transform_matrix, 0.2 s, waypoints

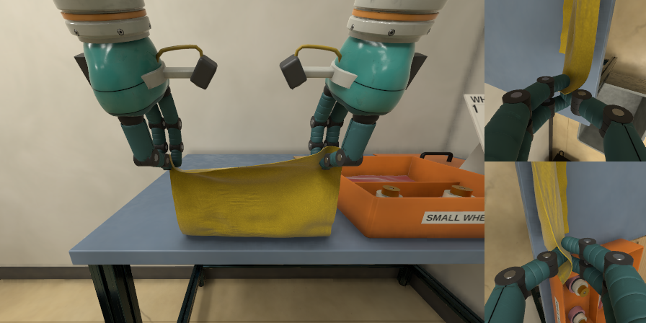R 451 -121 158, 48 0 -88, 88 0 48, 0, tips 0 -5 144, 12 4 146, -12 4 146. L 449 109 158, 48 0 -88, -88 -1 -48, 0, tips 0 4 145, 12 -3 148, -12 -1 146. Base. Head 0 16. Camera 202 0 225, 96 0 -28, 0 -100 0
right matrix: 0.000 0.880 0.475 0.451 1.000 0.001 -0.001 -0.121 -0.002 0.475 -0.880 0.158; gripper: 0.000; thumb: 0.000 -0.005 0.144; index: 0.012 0.004 0.146; middle: -0.012 0.004 0.146
left matrix: 0.008 -0.879 0.477 0.449 -1.000 -0.006 0.005 0.109 -0.001 -0.477 -0.879 0.158; gripper: 0.000; thumb: 0.000 0.004 0.145; index: 0.012 -0.003 0.148; middle: -0.012 -0.001 0.146
base: 0.000 0.000 0.000
head: 0.001 0.281

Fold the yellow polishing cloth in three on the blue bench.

right matrix: 0.002 0.880 0.474 0.453 1.000 -0.001 -0.004 -0.121 -0.003 0.474 -0.880 0.156; thumb: 0.000 0.009 0.137; index: 0.012 -0.007 0.141; middle: -0.012 -0.007 0.141
left matrix: 0.008 -0.879 0.477 0.451 -1.000 -0.006 0.005 0.109 -0.001 -0.477 -0.879 0.156; thumb: 0.000 -0.013 0.135; index: 0.012 0.014 0.139; middle: -0.012 0.012 0.140
